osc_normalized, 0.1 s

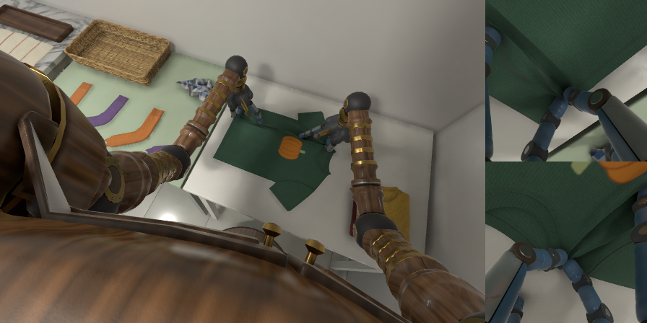R 685 -150 16, 0 0 -100, 100 0 0, 0, tips 0 -11 175, 123 0 175, 0 7 173, -116 0 177. L 685 286 20, 0 0 -100, -100 0 0, 0, tips 0 9 180, 116 0 177, 0 -10 179, -120 0 176. Base. Camera 91 23 916, 38 15 -91, 37 -93 0

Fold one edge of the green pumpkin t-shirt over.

[0.001, 0.000, 0.015, 0.000, 0.000, 0.000, 1.00, 0.000, 0.000, 0.000, 0.000, 0.000, 0.000, 0.000, 0.000, 0.000, 0.000, 0.000, 0.000, 0.003, 0.001, 0.015, 0.000, 0.000, 0.000, 1.00, 0.000, 0.000, 0.000, 0.000, 0.000, 0.000, 0.000, 0.000, 0.000, 0.000, 0.000, 0.000, 0.000, 0.000, 0.000]
